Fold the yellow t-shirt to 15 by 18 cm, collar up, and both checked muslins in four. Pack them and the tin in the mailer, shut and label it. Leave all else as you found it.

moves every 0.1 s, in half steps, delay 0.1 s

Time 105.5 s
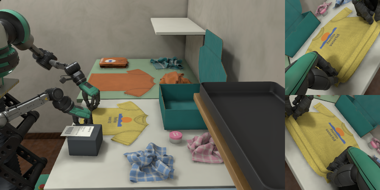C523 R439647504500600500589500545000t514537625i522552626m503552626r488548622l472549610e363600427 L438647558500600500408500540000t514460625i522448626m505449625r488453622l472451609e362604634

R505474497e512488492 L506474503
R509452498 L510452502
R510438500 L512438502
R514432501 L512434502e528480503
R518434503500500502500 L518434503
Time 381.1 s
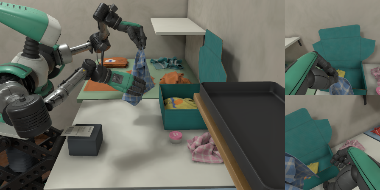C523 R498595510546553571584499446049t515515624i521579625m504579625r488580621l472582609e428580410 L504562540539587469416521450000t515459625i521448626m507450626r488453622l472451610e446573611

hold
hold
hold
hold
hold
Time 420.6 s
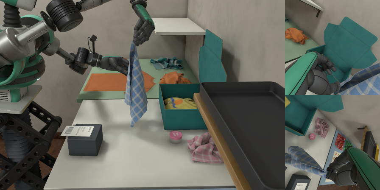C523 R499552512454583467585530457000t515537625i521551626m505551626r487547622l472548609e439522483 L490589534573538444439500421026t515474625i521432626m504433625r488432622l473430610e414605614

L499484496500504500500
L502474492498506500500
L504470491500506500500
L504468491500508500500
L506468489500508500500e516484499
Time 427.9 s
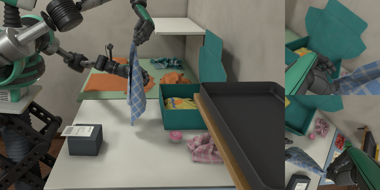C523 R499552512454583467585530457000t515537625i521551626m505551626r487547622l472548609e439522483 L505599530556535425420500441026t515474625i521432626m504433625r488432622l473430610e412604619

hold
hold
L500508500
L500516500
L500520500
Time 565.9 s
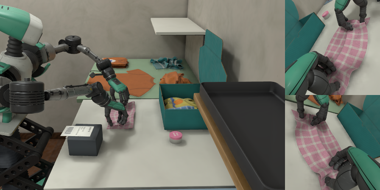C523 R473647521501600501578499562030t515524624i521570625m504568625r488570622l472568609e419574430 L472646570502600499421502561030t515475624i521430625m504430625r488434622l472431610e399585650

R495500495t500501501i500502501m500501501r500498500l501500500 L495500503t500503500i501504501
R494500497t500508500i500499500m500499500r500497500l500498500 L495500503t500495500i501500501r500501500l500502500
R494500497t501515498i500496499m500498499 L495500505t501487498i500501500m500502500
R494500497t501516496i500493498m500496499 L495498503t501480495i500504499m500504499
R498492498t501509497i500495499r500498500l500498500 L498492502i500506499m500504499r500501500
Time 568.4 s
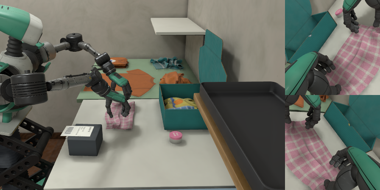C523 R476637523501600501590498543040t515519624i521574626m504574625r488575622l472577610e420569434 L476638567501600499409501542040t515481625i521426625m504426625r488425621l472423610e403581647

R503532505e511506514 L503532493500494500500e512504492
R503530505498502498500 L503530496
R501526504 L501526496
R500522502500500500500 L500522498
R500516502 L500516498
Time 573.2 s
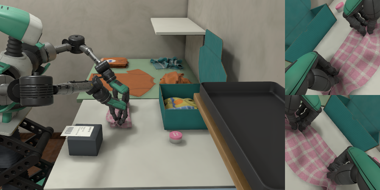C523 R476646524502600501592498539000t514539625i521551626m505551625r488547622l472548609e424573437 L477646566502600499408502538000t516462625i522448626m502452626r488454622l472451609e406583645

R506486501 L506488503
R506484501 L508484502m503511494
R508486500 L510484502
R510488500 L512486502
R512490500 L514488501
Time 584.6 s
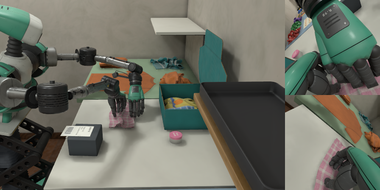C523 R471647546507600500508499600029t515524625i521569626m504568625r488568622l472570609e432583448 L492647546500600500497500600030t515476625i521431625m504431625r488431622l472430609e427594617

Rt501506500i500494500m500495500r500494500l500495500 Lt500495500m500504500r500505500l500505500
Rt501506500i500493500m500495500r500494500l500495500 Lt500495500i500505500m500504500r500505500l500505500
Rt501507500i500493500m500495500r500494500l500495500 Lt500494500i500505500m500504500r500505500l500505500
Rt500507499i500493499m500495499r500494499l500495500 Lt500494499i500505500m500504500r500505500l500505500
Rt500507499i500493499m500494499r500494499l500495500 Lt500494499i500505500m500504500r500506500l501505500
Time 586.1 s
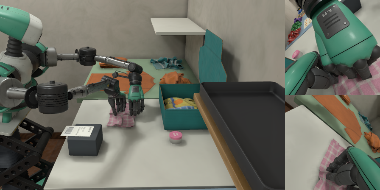C523 R471647546507600501508499600000t514537626i522550626m504551626r488547622l473549609e432583448 L492647545500600500497500600000t515461626i522450626m504448626r487453622l472451609e427594617

Lt504467485i498516493m501508495
Lt506457476i497521489m501510493
Lt506460477
Rm499489494
Lt506462478
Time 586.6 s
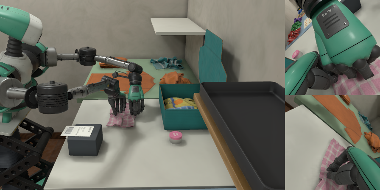C523 R471647546507600501508499600000t514539626i521550626m506551626r488547622l473549609e432583448 L492647545500600500497500600000t514457624i520452625m504449626r487453622l472451609e427594617

hold
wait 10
R500500498 L500498500
R498494498e500488502 L502492500
R498484500 L502482500t508468481
R498472502 L502472500
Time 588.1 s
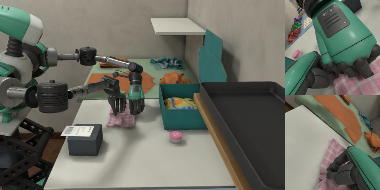C523 R471646546507600500508499600000t514539626i521550626m506552626r488547622l473549609e432582448 L493646546500600500497500600000t513450622i522453625m503450625r487453622l472451609e427594617

R498470500 L500468500e502480498
R498470500 L502468500
R498472500 L502472500
R498472500 L502472500t503497499i499503499m501502499r500496500l500496500
R500470500 L502472500
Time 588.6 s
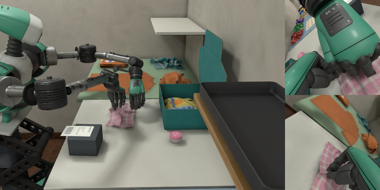C523 R470638546507600500508499600000t514539626i521550626m506552626r488547622l473549609e431579447 L493638546500600500497500600000t513450622i522452625m503450625r487453622l472451609e427590617

R498470500 L500472498t503496498
R498472500 L500472498t503498499i499503498m501502499
R498476500 L500476500t502497499
R500482500 L500482500t502499499i500502499m500501500
R500486500 L500488500t501503500i501499500m499500500
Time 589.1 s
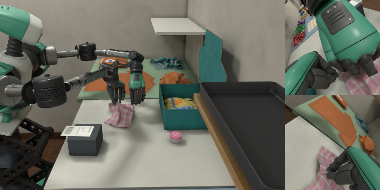C523 R470631546507600500508499600000t514539626i521550626m506552626r488547622l473549609e430576447 L494631546500600500497500600000t512453623i521451625m504449625r487449622l472447609e427587616

L500492500t501504500i501498501m499499500
Lt501503500
Lt501501500i501498501
Lt501500500
hold
L498500498500502500500t500507501i501494502m500495501r500494500l499494501
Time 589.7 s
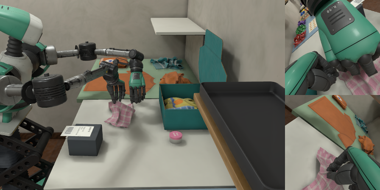C523 R470630546507600500508499600000t514539626i521551626m506552626r488547622l473549609e430576447 L494630546500600500497500600000t513455622i523450626m502448626r487449622l472447609e428587616

L498502498t500520502i501482502m500483501r500486501l499485501
L498504498500502500500t500528501i501477501m500478501r500475501l500479500
L498504498500502500500t501523500i500480500m501484499r500481500l500484500
L496504497t501513500i499485498m501489499r500489499l500487499
L496504497500502500500i498493498r500495499l501493499
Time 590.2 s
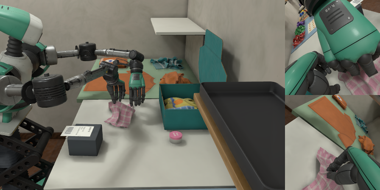C523 R470630546507600500508499600000t514539626i521551626m506552626r488547622l473549609e430576447 L494631545500600500498500600039t513481623i524427628m503427626r487426623l472427610e428587616

L498506498500504500500
L498508498t501500500
L496510497500504502500
L497512495500504502500t501499501i499501500m501500500
L497514493500504502500
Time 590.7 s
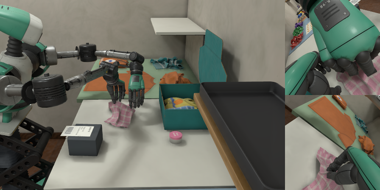C523 R470630546507600500508499600000t514539626i521551626m506552626r488547622l473549609e430576447 L493633544499600500501500600046t514484624i522423626m503423626r487423622l473421609e428588615

L497516493500504500500
L497518495i500500499e503502496
L498520500500502500500e502502498
L500520500
L500520500
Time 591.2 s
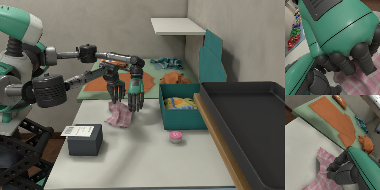C523 R470630546507600500508499600000t514539626i521551626m506552626r488547622l473549609e430576447 L492638543498600500504500600044t515483625i521424625m504423626r487423622l473421609e429590614

L500516500
L498512500
hold
hold
hold
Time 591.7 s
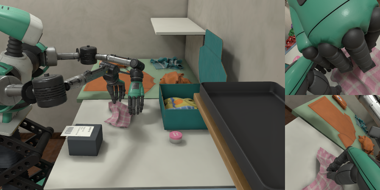C523 R470630546507600500508499600000t514539626i521551626m506552626r488547622l473549609e430576447 L492641543498600500504500600044t515483625i521424625m504423626r487423622l473421609e429592613

L496498501t500494500i500504501m500506500r500506500l500505500
L494498501
L492496500i500505500m500506500r500506500l500505500
L492496498t500495500i500507500m500506500r500506500l500505500
L494498499t500495500i500507500m500506500r500506500l500505500
Lt500495500i500506500m500506500r500506500l500505500
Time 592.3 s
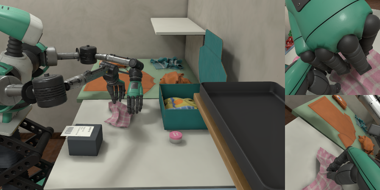C523 R470630546507600500508499600000t514539626i521551626m506552626r488547622l473549609e430576447 L491641543499600500504501600032t515477625i521429626m504430626r487430622l472427609e428591615

Lt500494500i500507500m500506500r500506500l500505500
Lt500494500i500507500m500506500r500506500l500505500
Lt500495500i500507500m500506500r500506500l500505500
Lt500494499i500507499m500506499r500506500l500505500
Lt500494499i500507499m500506499r500506500l500505500
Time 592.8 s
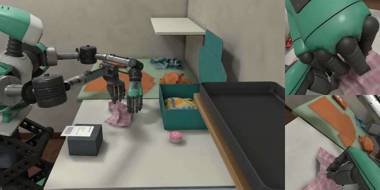C523 R470630546507600500508499600000t514539626i521551626m506552626r488547622l473549609e430576447 L491641543498600500504501600014t515469625i521440626m504440626r487439622l472435609e428592615

Lt500495500i500506500m500506500r500506499l500505500
Lt500496500i500505500m500505500r500506499l500505500
Lt500495500i500506500m500505500r500506500l500505500
Lt500493499i500507498m500506499r500505500l500505500
Lt500492499m500506499r500505500l500505500
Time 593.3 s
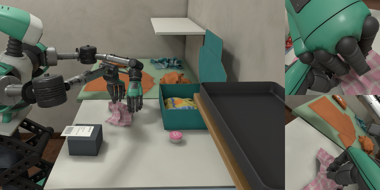C523 R470630546507600500508499600000t514539626i521551626m506552626r488547622l473549609e430576447 L491641543498600500504501600003t515465625i522447626m504447626r487448622l472443609e428592615

Lt501490497i499505498m500503498l500507500
Lt503474490i498513495m500507496
Lt505461481i497521491m501511494
Lt506458477i497524488m501513493
hold
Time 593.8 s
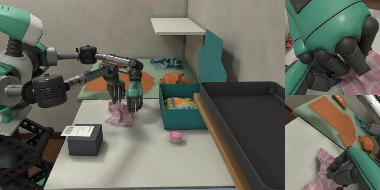C523 R470630546507600500508499600000t514539626i521551626m506552626r488547622l473549609e430576447 L491641543498600500504501600000t515463625i522449626m504448626r487453622l472451609e428592615

hold
Li498524488
Lt507458477i498525488
L500494500
L502490500m504513494
L506484501
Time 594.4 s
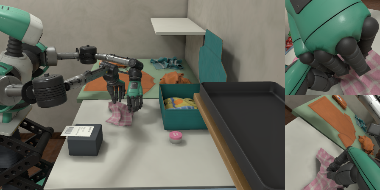C523 R470630546507600500508499600000t514539626i521551626m506552626r488547622l473549609e430576447 L491640543498600500504501600000t514463625i521449626m501449625r487453622l472451609e428591615

L506480501
L506478503t507457477
L506478503
L504478503500498500500
L504478503500496498500
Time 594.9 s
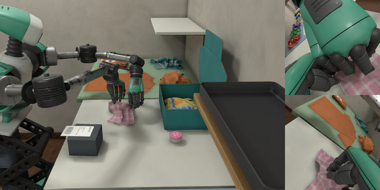C523 R470630546507600500508499600000t514539626i521551626m506552626r488547622l473549609e430576447 L492636544498600499504501600000t514463625i521449626m501450626r487453622l472451609e428590614

L504478503500496498500
L502480502500496498500
L502484502
L502488502
L502492502500498500500
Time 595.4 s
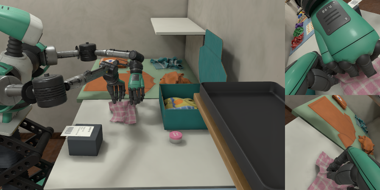C523 R470630546507600500508499600000t514539626i521551626m506552626r488547622l473549609e430576447 L493631544500600500501500600000t514463625i521449626m501449626r487453622l472451609e428588615

hold
hold
hold
R498492500 L500492500e500488498
R498482500 L500484500
R498472500500498500500 L502472498500498500500
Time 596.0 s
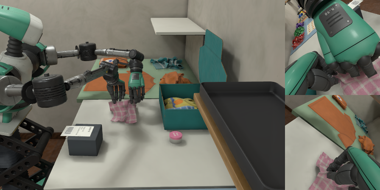C523 R470630546507600500508499600000t514539625i521551626m506551626r487548622l473549609e430576447 L493630545500600500500500600000t514463625i521449626m501449626r487453622l472451609e428586615

R496470497e496482499 L502468498
R497466495 L502464498500498500500
R497466493 L502464498500498500500
R495466493500498500500 L500464498500496500500
R497464493 L501464496
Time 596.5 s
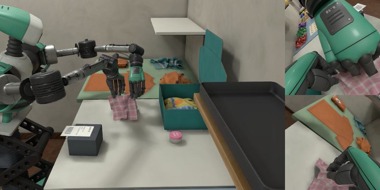C523 R470622545507600500507499600000t514539625i521551626m506551626r487548622l473549609e429572446 L494622544500600500499500600000t514462625i521449626m501450626r487453622l472451609e428583614

R498466489500498500500 L503464496498496498500
R498466487500498500500 L503466494496494499500
R497468485498498502500 L502468492496494499500
R497470485500498502500 L502468490496494499500
R499470482500496500500 L502468488494494497500
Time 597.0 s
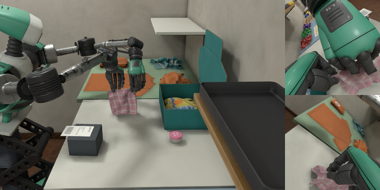C523 R470613542507600500505499600000t514539625i521551626m506551626r487549623l473549609e428570445 L494613543500600498494502600000t514462625i521449626m501450626r487453622l472451609e428580614

R498472479 L503470486494492499500e498484500
R498472477 L503472484494492499500
R498474477500498502500e490490488 L501472482494492499500
R499476475500496502500e490490488 L501474482493490497500
R497478473 L501476482492490498500
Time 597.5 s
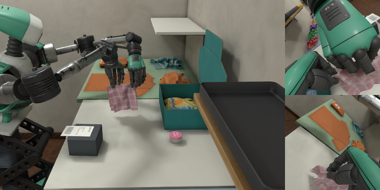C523 R471606537507600501503499600000t514539625i521551626m506551626r487549623l473549609e426569442 L494606539502600493488507599000t514462625i521449626m501450626r487453622l472451609e427577614

R498480469498498500500 L501480482490488498500
R498482469500496500500 L500478478490488498500
R497486471 L500484480492490498500
R497488473500498502500 L501486482492492498500
R498492477 L503490486494492499500
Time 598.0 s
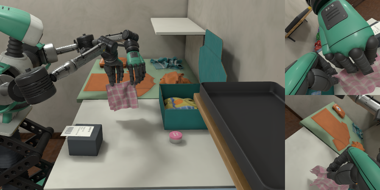C523 R471601530508600501499499600000t514539625i521551626m506551626r487549623l473549609e423568438 L494601533505599486479515597000t514462625i521449626m501450626r487453622l472451609e427576615

R499494484 L502494490496494499500
hold
hold
hold
hold
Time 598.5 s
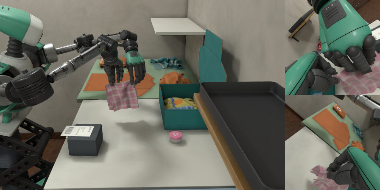C523 R471600526507600501499499600000t514539625i521551626m506551626r487549623l473549609e422569436 L494600531506598483475518595000t514462625i521449626m501450626r487453622l472451609e427576615

hold
hold
hold
hold
hold
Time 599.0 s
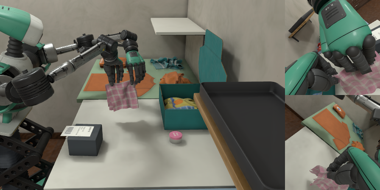C523 R471600526507600501499500600000t514539625i521551626m506551626r487549623l473549609e422569436 L494600531506598483475518595000t514462625i521449626m501450626r487453622l472451609e427576616

hold
hold
hold
hold
B501500500
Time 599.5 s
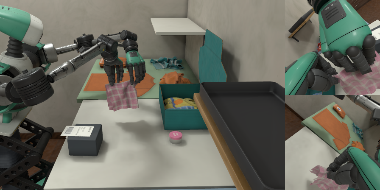C523 R471600526507600501499500600000t514539625i521551626m506551626r487549623l473549609e422569436 L494600531506598483475518595000t514462625i521449626m501450626r487453622l472451609e427576616

B505498498
B511494495
R500502498500500500500 B518491493
B524488491
B528485488
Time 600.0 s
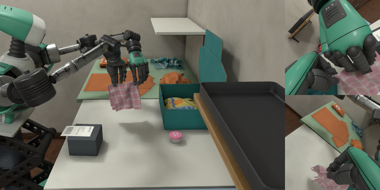C523 R474599523508600500500500600000t514539625i521551626m506551626r487549623l473549609e425569434 L498599527506598483476518595000t514462625i521449626m501450626r487453622l472451609e432576613

B531483487
B533483486
R498500498 B534483486
B533483486
B531484487
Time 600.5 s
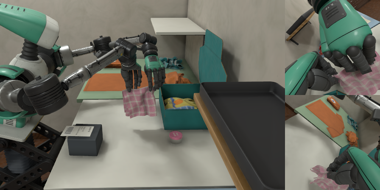C523 R492600507507600500505500600000t514539625i521551626m506551626r487549623l473549609e437569422 L516600510505598483481518597000t514462625i521449626m501450626r487453622l472451609e452576601

B527486489
B522489491
B516492493
B510495496
hold
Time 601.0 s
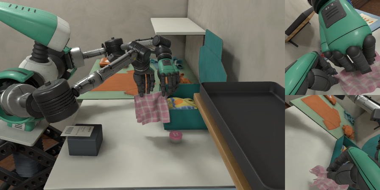C523 R504600496507600500508499600000t514539625i521551626m506551626r487549623l473549609e446569412 L528600498504598483484518597000t514462625i521449626m501450626r487453622l472451609e468576590

hold
hold
hold
hold
R500500498 L500500498
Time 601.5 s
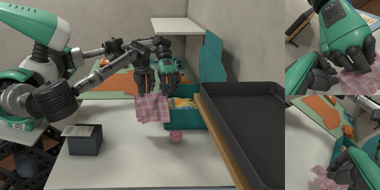C523 R504600496508600500508500600000t514539625i521551626m506551626r487549623l473549609e447569412 L528600498504598482485518597000t514462625i521449626m501450626r487453622l472451609e469576589

hold
R498498502 L500498502
hold
hold
hold
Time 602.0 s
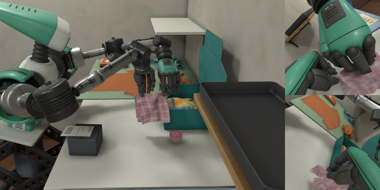C523 R504599496507600500508500600000t514539625i521551626m506551626r487549623l473549609e447569412 L528600498504598482484518597000t514462625i521449626m501450626r487453622l472451609e469576589

hold
hold
hold
hold
hold
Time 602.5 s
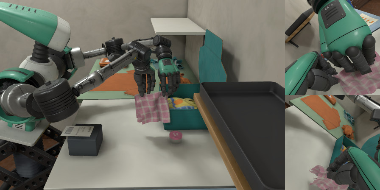C523 R504599496507600500508500600000t514539625i521551626m506551626r487549623l473549609e447569412 L528600498504598482484518597000t514462625i521449626m501450626r487453622l472451609e469576589

hold
R509498498 L510498500496498499500
R521498496 L521496498492494498500
R534498494 L533496498490492498500
R542496494 L543498498486490497500
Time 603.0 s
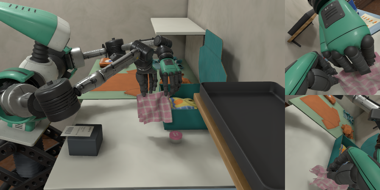C523 R506599496507600500508500600000t514539625i521551626m506551626r487549623l473549609e448569413 L530599498505598480483521596000t514462625i521449626m501450626r487453622l472451609e469577589

R546496495 L547498499484488497500
R548496495502500500500 L547498499484488497500
R547498497e519498528 L545496500485488495500
R547500501 L544498502485488495500
R548498503 L546500505486488497500e504508489
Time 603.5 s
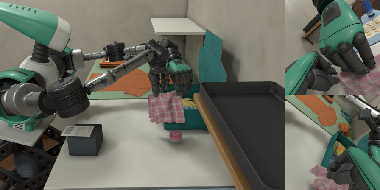C523 R518599495506600501508499600000t514539625i521551626m506551626r487549623l473549609e453569419 L541599497510594468474533591000t514462625i521449626m501450626r487453622l472451609e471581587

R548500505 L548500507486490499500
R548500505 L546500507486490499500
R546502505 L546502507488490500500
R548500507 L547502509488490500500
R547502509 L545500509486490499500
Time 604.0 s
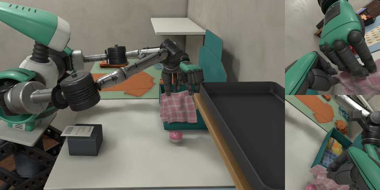C523 R531599496506600501508499600000t514539625i521551626m506551626r487549623l473549609e459570430 L555599498515589458465545582000t514462625i521449626m501450626r487453622l472451609e472584582

R545504511 L542504512484490501500
R538506515 L537506517484490501500
R526512523 L526512525490492500500
R514520533 L514520533
R507524538 L507522538498498498500
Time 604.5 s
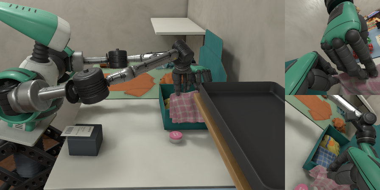C523 R540600499506600501508499600000t514539625i521551626m506551626r487548622l473549609e464571444 L564601502517584449459553574000t514462625i521449626m501450626r487453622l472451609e473588578

R505526540 L503524539
R502526541e502506521 L500524541500500500500
R500526541e501504518 L500526541
R498526540 L498524540502500500500
R498526540 L499524538504500501500e494502523
